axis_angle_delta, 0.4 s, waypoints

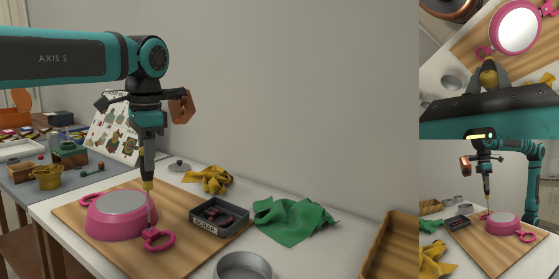R 556 161 207, -1 0 -100, 16 99 0, 31. Camera 308 -393 440, 58 76 -29, 80 -60 2

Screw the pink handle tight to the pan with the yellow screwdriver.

position: 0.0 0.1 0.0; rotation: 0.00 0.00 1.00 56.3; gripper: 2.2
